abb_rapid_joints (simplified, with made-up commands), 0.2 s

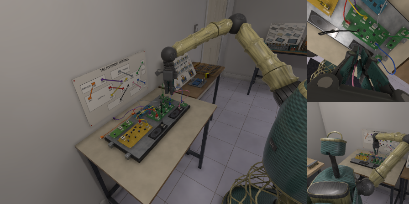R joints 145 47 38 107 122 76 46, 686 -311 220, -1 1 -100, -12 -99 -1, 9. Torso joints 519. Base. Camera 584 549 718, 20 -81 -55, -98 -20 -7
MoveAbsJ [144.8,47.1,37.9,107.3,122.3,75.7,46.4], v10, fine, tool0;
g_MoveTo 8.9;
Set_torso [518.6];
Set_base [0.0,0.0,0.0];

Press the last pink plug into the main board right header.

MoveAbsJ [143.9,47.2,33.5,107.4,120.8,71.6,59.3], v300, fine, tool0;
g_MoveTo 4.6;
Set_base [-0.1,0.0,0.0];
